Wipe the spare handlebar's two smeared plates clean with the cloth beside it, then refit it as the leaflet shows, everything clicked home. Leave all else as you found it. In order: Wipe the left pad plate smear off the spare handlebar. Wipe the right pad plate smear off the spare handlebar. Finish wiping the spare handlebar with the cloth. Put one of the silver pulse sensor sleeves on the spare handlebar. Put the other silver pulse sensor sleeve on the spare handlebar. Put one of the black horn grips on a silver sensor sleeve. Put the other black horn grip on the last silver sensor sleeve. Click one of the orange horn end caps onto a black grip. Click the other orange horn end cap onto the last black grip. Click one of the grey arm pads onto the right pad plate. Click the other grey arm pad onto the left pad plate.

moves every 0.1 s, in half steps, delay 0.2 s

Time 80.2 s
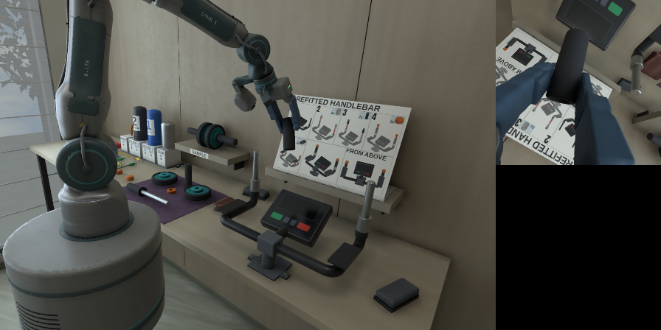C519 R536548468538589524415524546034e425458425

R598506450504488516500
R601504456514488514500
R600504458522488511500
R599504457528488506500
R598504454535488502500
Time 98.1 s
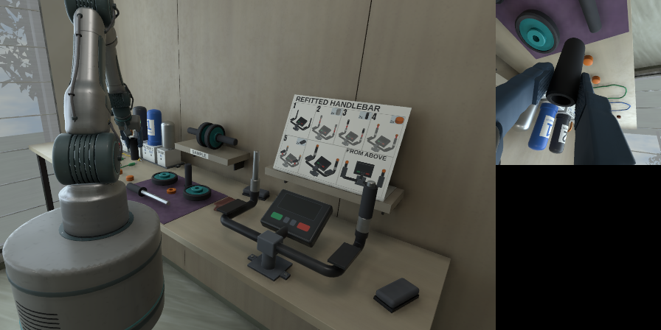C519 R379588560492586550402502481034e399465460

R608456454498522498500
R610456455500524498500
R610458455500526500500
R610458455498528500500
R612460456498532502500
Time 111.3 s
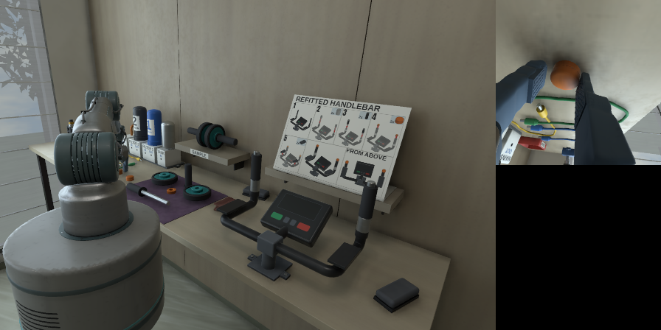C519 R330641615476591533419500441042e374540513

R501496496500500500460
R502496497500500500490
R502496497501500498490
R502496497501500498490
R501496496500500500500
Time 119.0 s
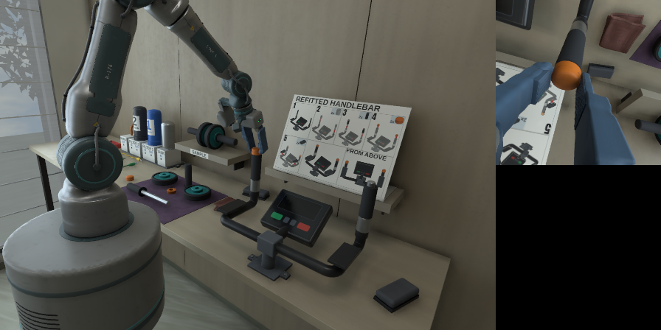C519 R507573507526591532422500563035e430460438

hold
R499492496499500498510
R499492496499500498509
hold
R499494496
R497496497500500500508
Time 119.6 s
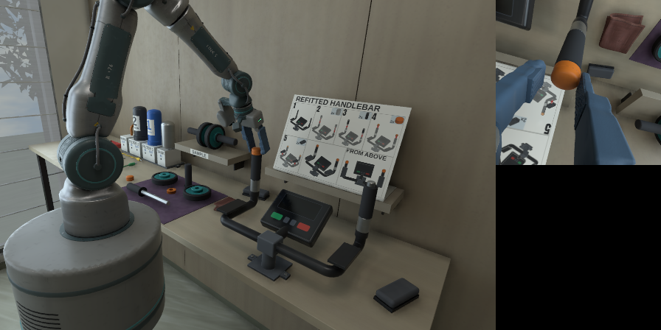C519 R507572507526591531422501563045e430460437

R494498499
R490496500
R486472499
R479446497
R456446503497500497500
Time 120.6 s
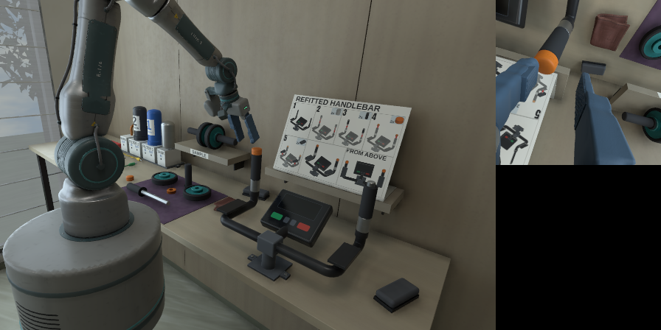C519 R491565512529591529423504564052e419457433

R399532554503498500500
R399532554503498503500
R399534554502498506500
R399536554503498507500
R398540552502496509500
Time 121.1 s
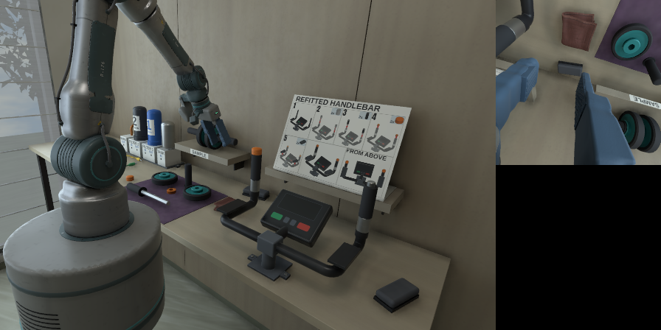C519 R467573525529591530423503564052e416458439

R398540550
R400542551499498508500
R399542551499498508500
R401544550499498508500
R403544548498498507500
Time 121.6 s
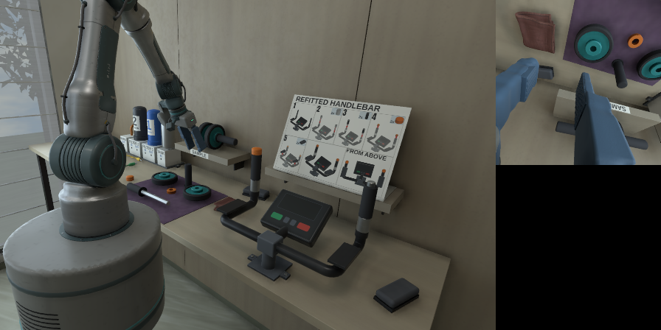C519 R439585540522593530422499562052e413462452

R403546548
R404546550498500504500
R407546550498500504500
R408546552497500503500
R409546553
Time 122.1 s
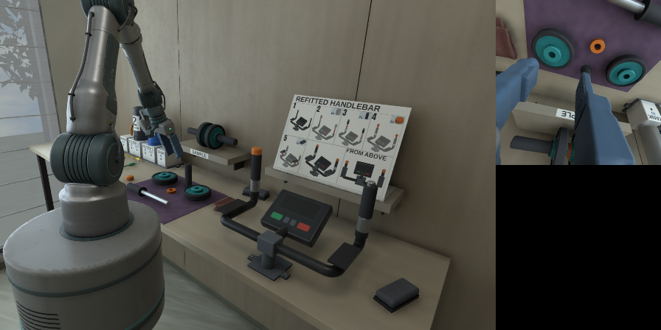C519 R417595552520594528422498562052e405469469

R409546553
R410544555500500500500
R411542555
R412542556502500499500
R413542555503500497500
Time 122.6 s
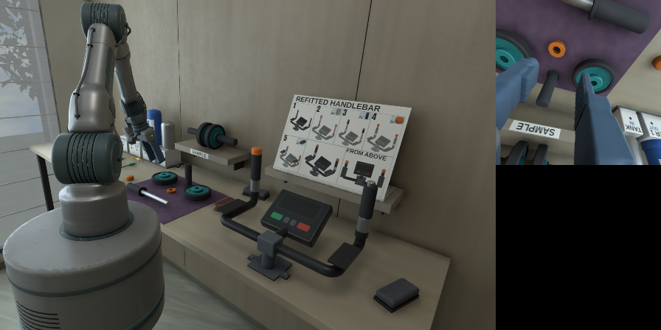C519 R392608568520594526422499563052e393482485

R412540556503500497500
R412540556504500499500
R412540556506500498500
R412538556505500496500
R412536556505500496500
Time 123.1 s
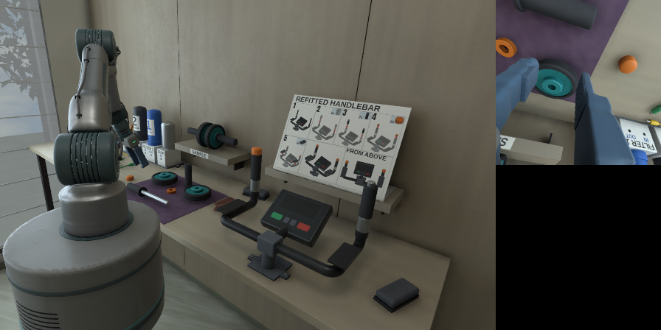C519 R371618581522594527422500563052e379499497

R419534556507500496500
R436528545
R453518531504498499500
R476506515
R493500504503500500500
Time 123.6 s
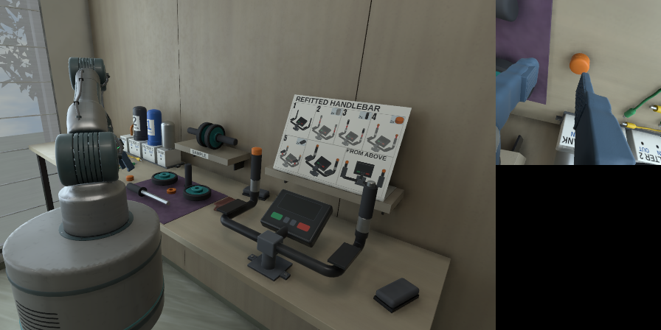C519 R350627596526592530423501563052e367518504

hold
hold
hold
hold
hold
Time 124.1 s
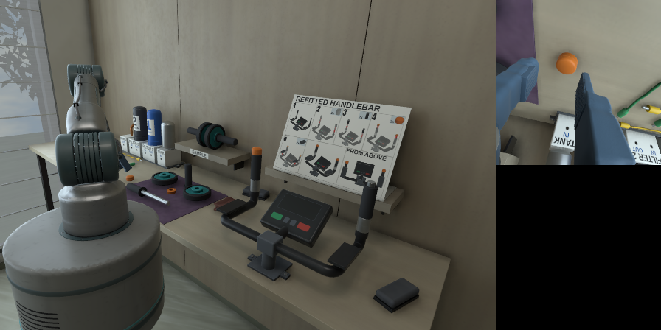C519 R349628597526591531423500563052e367519504

R505496496
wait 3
R509518505
R517538514
R521552519
R517546517
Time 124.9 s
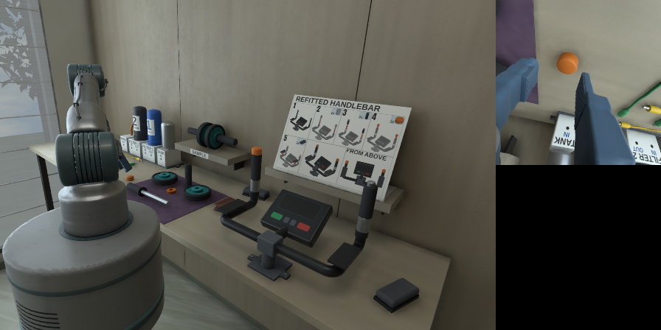C519 R351632598526591531423500563052e367522505

R513536510
R511526507500498500491
R508512501
R509502495
hold
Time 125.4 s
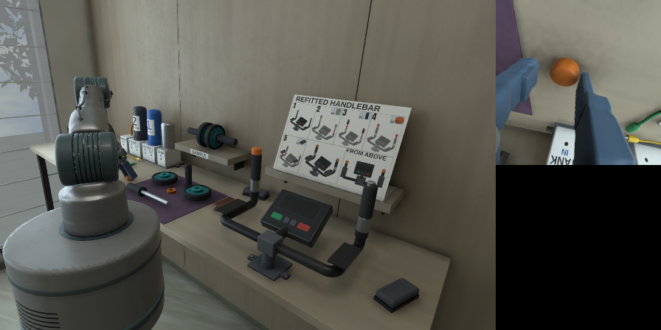C519 R354641601526592531422501563043e368530509

hold
hold
R500498497501500502460
R502496496501500502460
R503496497502500499460
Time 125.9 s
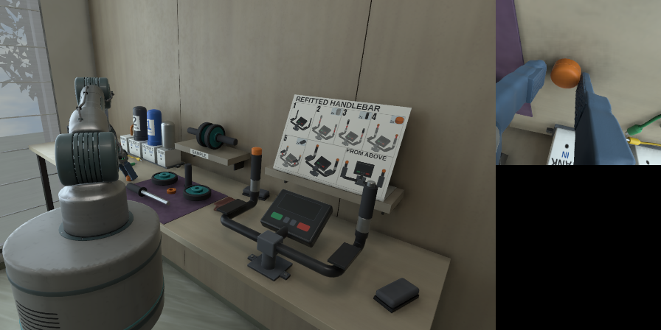C519 R354641601525592531422500563042e369529509

R502496499502500499490
R500498497500500500490
R500496497500500500490
hold
hold
hold
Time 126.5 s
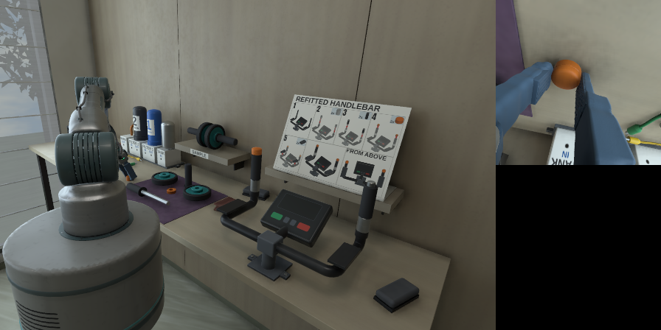C519 R354641601526591532422500563035e369529508

hold
R494466489
R488436479
R503418456498500504500
R531426436494502505500
R561436425492502506500
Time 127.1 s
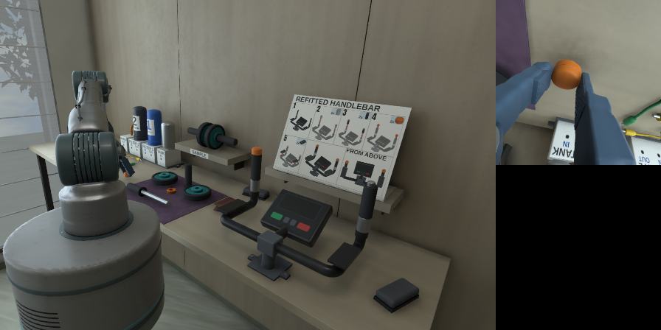C519 R353631597525591532422500562035e369519505

R576446423492500506500
R583454422492500506500
R585452423492500506500
R584452426494500505500
R587450429497500505500
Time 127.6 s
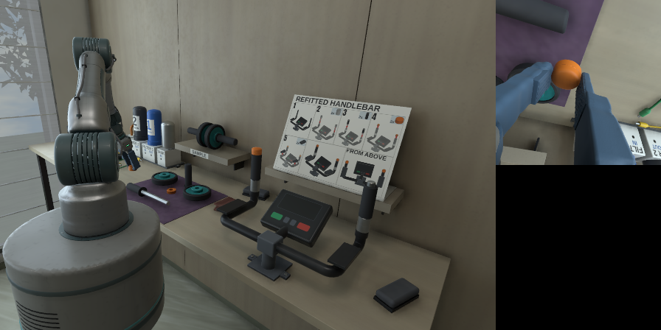C519 R371618578520594527422498562035e381495494

R588450431498500504500
R591448434498500504500
R592448435
R593448437498500501500
R593448440500498500500
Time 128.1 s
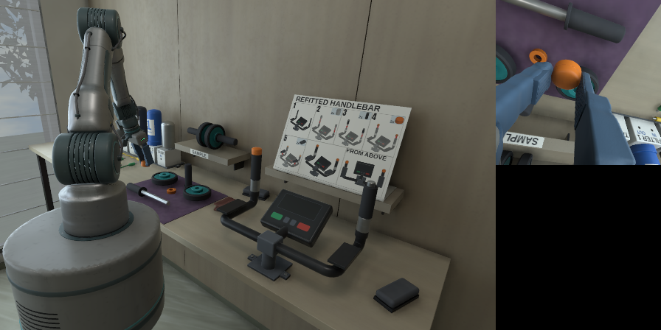C519 R392606561515595526422496562035e395477480

R594448441503498500500
R594448442
R596448441504500499500
R596450441
R597452442503500497500
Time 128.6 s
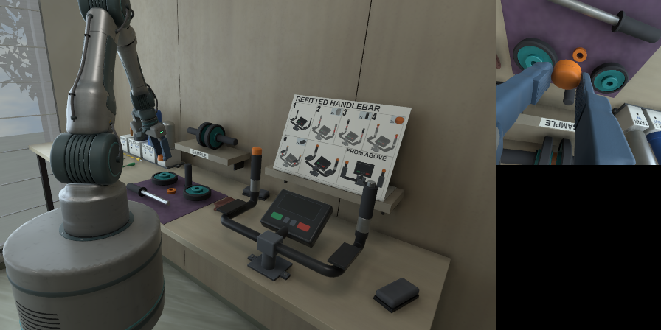C519 R416594547514595529421494561035e407466462

R597454442503500497500
R599456444505502496500
R599458441503502495500
R600460442503502495500
R600462439503502495500
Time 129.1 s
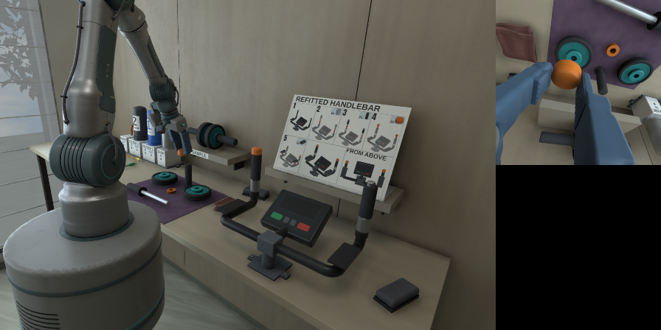C519 R440583532516593532421493560035e413459444

R602464438502502493500
R600466436502502493500
R599466434501502494500
R598468433499502493500
R598470433
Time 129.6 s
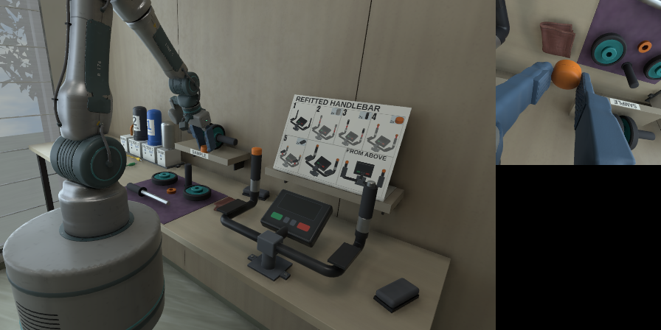C519 R467574515520591535421494561035e415457432

R599472432498502494500
R598474430
R598476430499502496500
R598478430497502497500
R600480429497502497500
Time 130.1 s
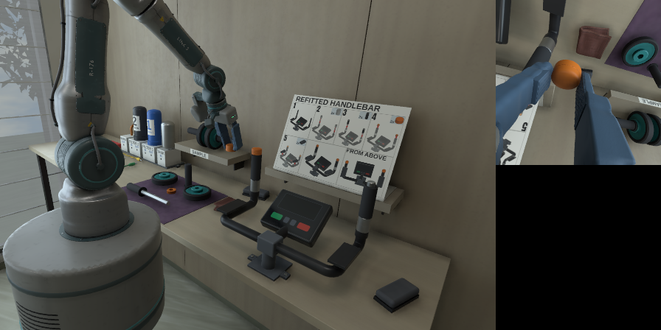C519 R492568498524591535421497562035e416456427

R601484431497502497500
R601488431497502497500
R601488433
R602490435
R602494435496502498500
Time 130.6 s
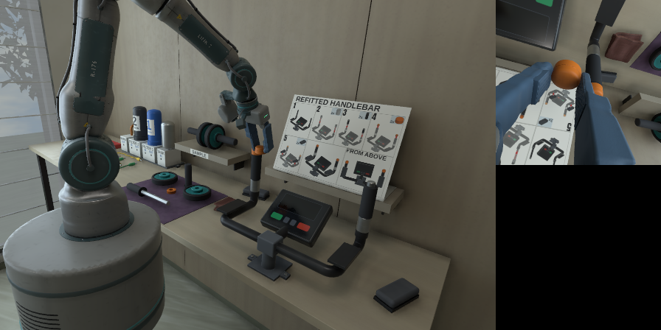C519 R514565483525591533422499562035e426458427

R600496436
R602498438
R602500438
R602500438499502498500
R601500440
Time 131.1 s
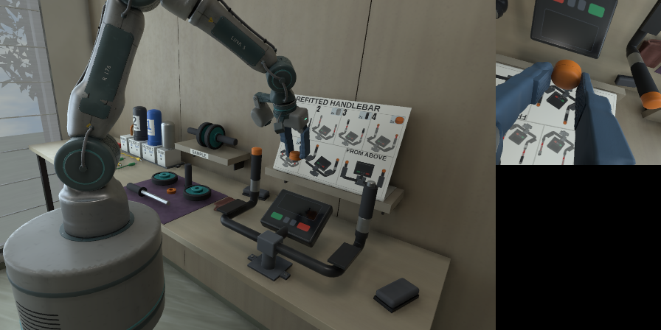C519 R541564468525592531422500563035e443463427

R601500440
R602500442499500498500
R602498442
R600498446500500497500
R596498450
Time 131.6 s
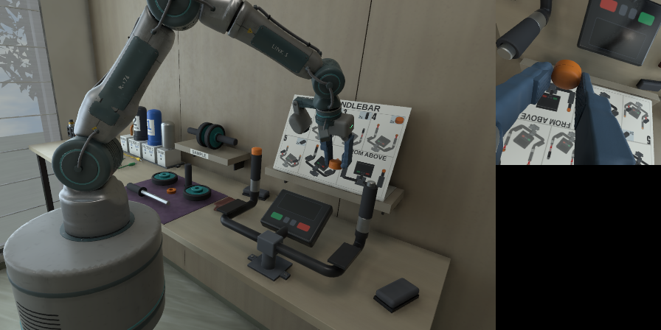C519 R567564453525592531422500563035e464473424

R578496460
R557496469502500499500
R527496483
hold
hold
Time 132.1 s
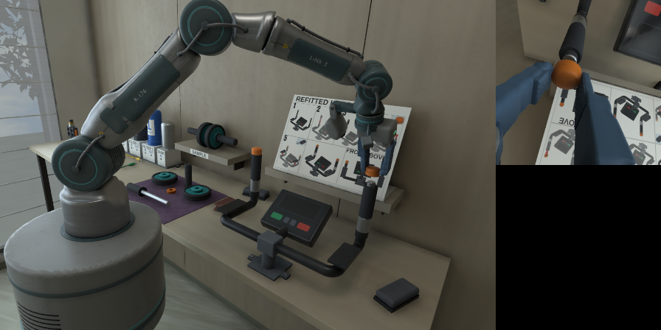C519 R586564444525592532422500563035e478484421

hold
hold
hold
hold
R493498498
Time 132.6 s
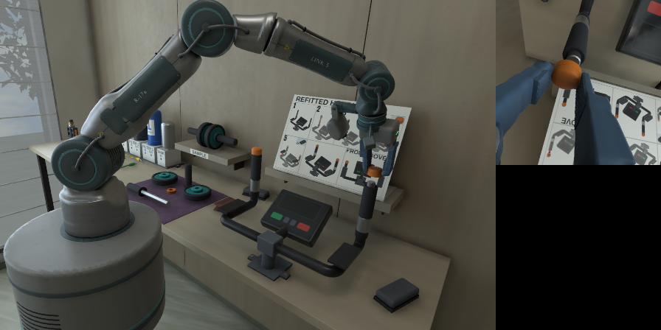C519 R586564444525592531422500563035e477484421

hold
R494496499
hold
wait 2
R496512498500500497500
R494528499
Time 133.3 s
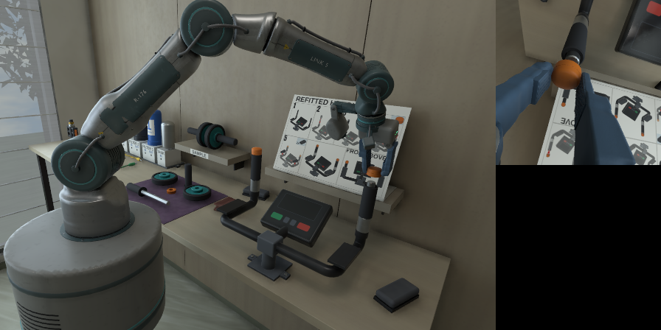C519 R585564444525592531422500563035e477484421

R494534499
R496528498499500498500
R496526498
R496534498
R499538498
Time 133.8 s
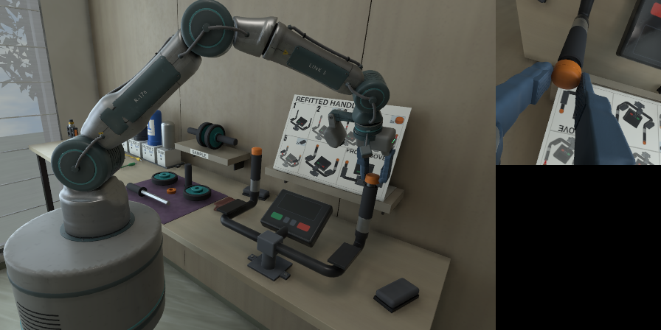C519 R585570444527591531422502563035e478484421

R498534497
R498536497
R498534497
R498522497
R498508497
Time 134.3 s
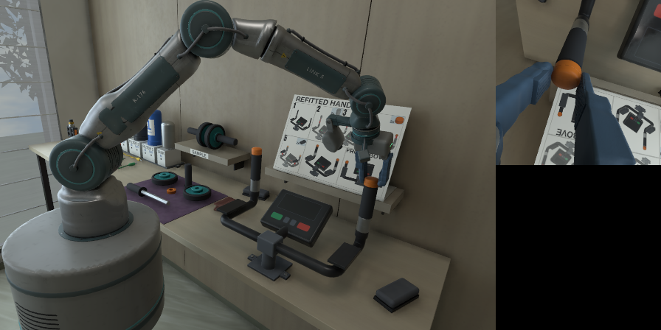C519 R585572444528591531422503562035e478485421

R498500497
R498494497
R498492497
hold
hold
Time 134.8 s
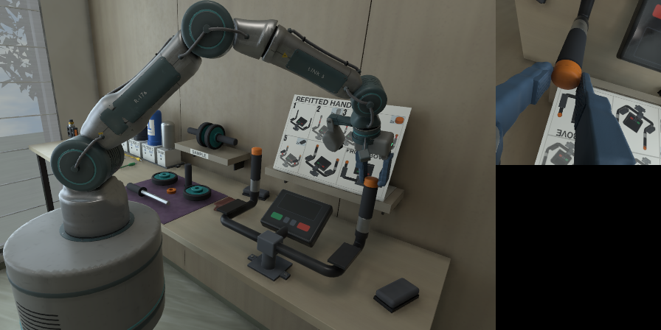C519 R585572444527591531422502563035e478484421

R496496498
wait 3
R496496498500500500510
R496496498500500500508
hold
hold
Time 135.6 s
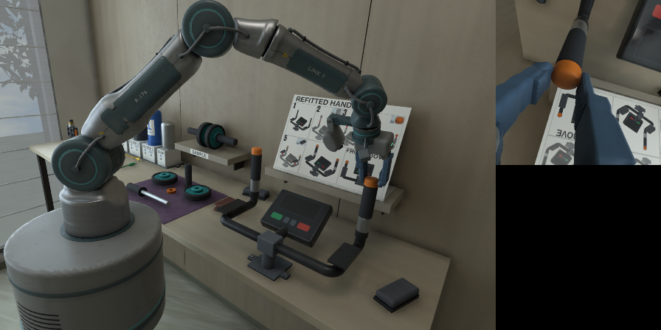C519 R584572444527591531422502563045e478484421

R496496498500500500509
R493496501
R490486500
R488458494500502500500
R488434484503508500500
R487426472505524503500
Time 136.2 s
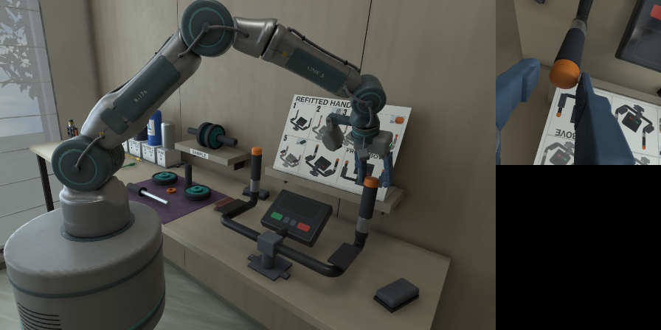C519 R583569445527591531422501563052e476482421

R488436463509542508503
R491454462514554512500
R495472461517560515500
R499486466519560518500
R502492474520560522500
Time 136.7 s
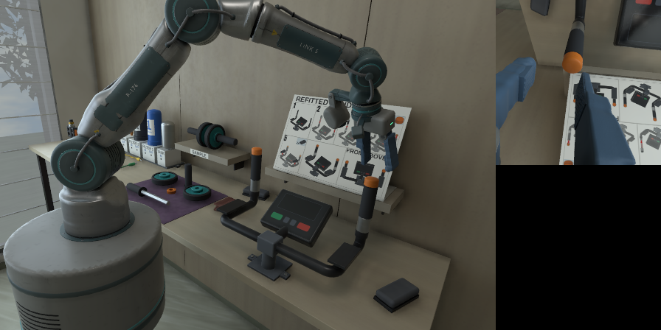C519 R581556436531591529450490586055e470477418

R505502481520558527500
R506508483518556529503
R508514485519556530500
R506518486518556532504
R506522485516556533500
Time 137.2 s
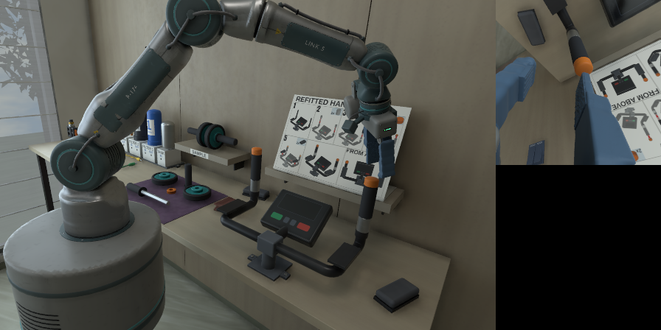C519 R583557431525592530503469595058e475481416

R507524484515554534500
R508524480513554536500
R507526475513556536500
R508528473509556534500
R509532467508556533503
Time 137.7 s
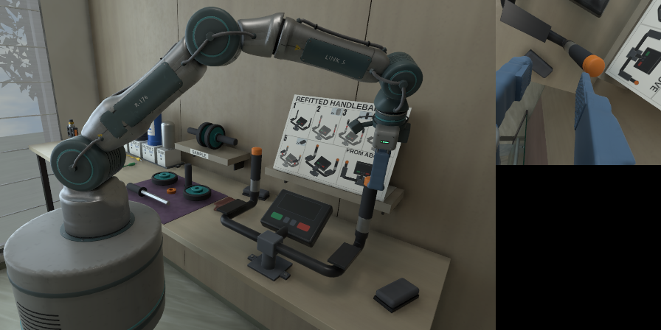C519 R586563427512594533556466576059e485492413

R510534463506558532500
R512540459505560530500
R513544460505560526500
R514552457504560525500
R517560455503562523500
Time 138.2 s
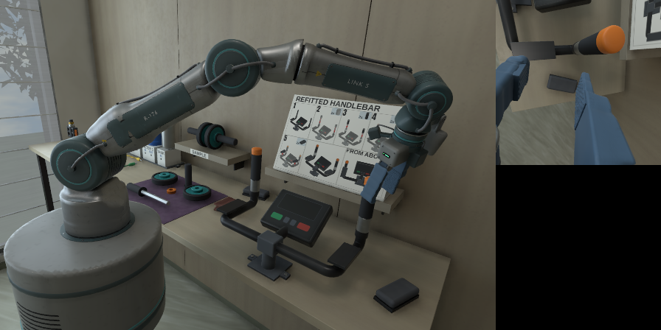C519 R590572419504594535590482540062e494506407

R519566458501564519500
R521574459500564514503
R521580463500564510500
R521588468501566508500
R523594473499566506503
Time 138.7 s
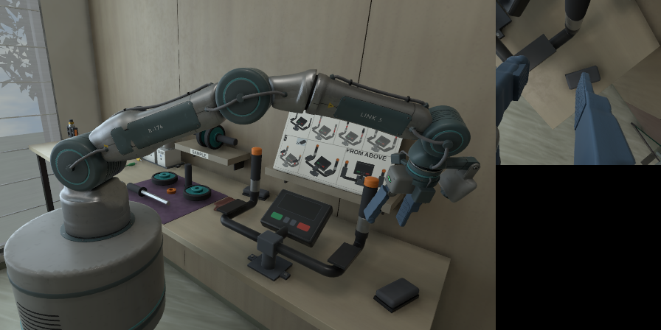C519 R596591408508594534598499480064e499516402

R524596477499566503500
R525596479499566498500
R525592484500566496500
R522582490499562493500
R518566496501550493500
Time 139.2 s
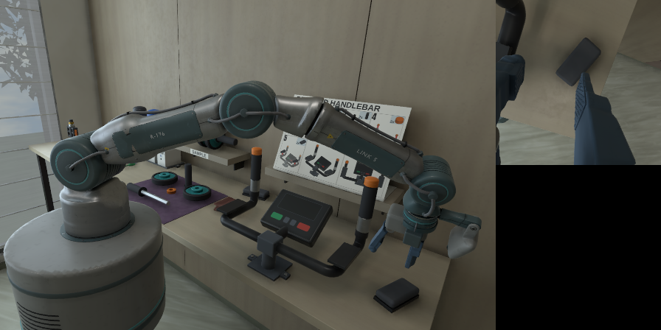C519 R602613402521594527575502434067e501522401

R514542498501534493500
R506518499
R500502500499504497500
hold
R497496501500500500500
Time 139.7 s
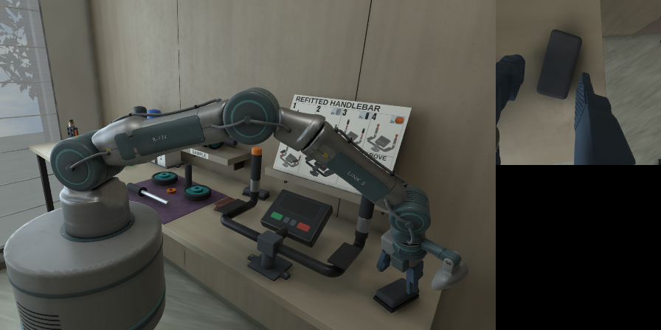C519 R606626402532593519550500414067e502524403

hold
hold
R504520505
R513544510
R517562514
